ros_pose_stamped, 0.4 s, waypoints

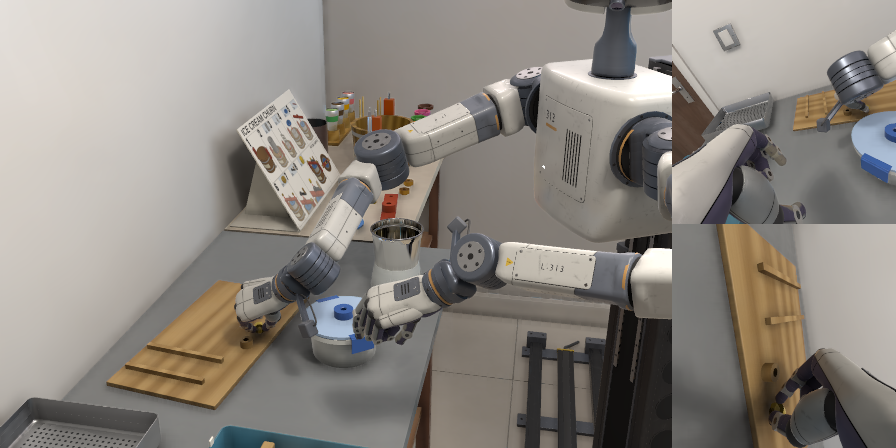R 683 -117 31, -8 -58 -81, 99 -13 0, 3, tips 15 33 124, 16 57 126, 7 45 62, -10 43 55, -22 42 51. L 531 182 162, 11 -35 -93, -96 20 -19, 31, tips 15 -15 124, 15 -78 125, 6 -43 75, -10 -40 66, -22 -39 60. Base. Camera 843 1175 799, -22 -89 -40, -97 25 -3
right_pose: {position: {x: 0.6829, y: -0.1171, z: 0.0307}, orientation: {x: 0.716, y: 0.626, z: -0.232, w: 0.203}}
right_gripper: {position: 0.0033}
right_thumb: {thumb_x: 0.0147, thumb_y: 0.0327, thumb_z: 0.1244}
right_index: {index_x: 0.0162, index_y: 0.0572, index_z: 0.1258}
right_middle: {middle_x: 0.0065, middle_y: 0.0447, middle_z: 0.0625}
right_ring: {ring_x: -0.0097, ring_y: 0.0435, ring_z: 0.0555}
right_little: {little_x: -0.0220, little_y: 0.0419, little_z: 0.0506}
left_pose: {position: {x: 0.5310, y: 0.1825, z: 0.1616}, orientation: {x: 0.606, y: -0.773, z: 0.175, w: 0.063}}
left_gripper: {position: 0.0309}
left_thumb: {thumb_x: 0.0150, thumb_y: -0.0150, thumb_z: 0.1245}
left_index: {index_x: 0.0149, index_y: -0.0784, index_z: 0.1250}
left_middle: {middle_x: 0.0061, middle_y: -0.0434, middle_z: 0.0746}
left_ring: {ring_x: -0.0098, ring_y: -0.0401, ring_z: 0.0664}
left_little: {little_x: -0.0216, little_y: -0.0392, little_z: 0.0599}
base: {forward: 0.0000, left: 0.0000, turn_left: 0.000}

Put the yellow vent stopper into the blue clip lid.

right_pose: {position: {x: 0.6819, y: -0.1208, z: 0.0520}, orientation: {x: 0.746, y: 0.651, z: -0.103, w: 0.094}}
right_gripper: {position: 0.0196}
right_thumb: {thumb_x: 0.0147, thumb_y: 0.0227, thumb_z: 0.1244}
right_index: {index_x: 0.0145, index_y: 0.0709, index_z: 0.1258}
right_middle: {middle_x: 0.0065, middle_y: 0.0434, middle_z: 0.0704}
right_ring: {ring_x: -0.0096, ring_y: 0.0408, ring_z: 0.0635}
right_little: {little_x: -0.0218, little_y: 0.0401, little_z: 0.0576}
left_pose: {position: {x: 0.5309, y: 0.1821, z: 0.1619}, orientation: {x: 0.606, y: -0.773, z: 0.174, w: 0.063}}
left_thumb: {thumb_x: 0.0143, thumb_y: -0.0150, thumb_z: 0.1245}
left_index: {index_x: 0.0148, index_y: -0.0784, index_z: 0.1250}
left_middle: {middle_x: 0.0060, middle_y: -0.0434, middle_z: 0.0747}
left_little: {little_x: -0.0205, little_y: -0.0393, little_z: 0.0592}
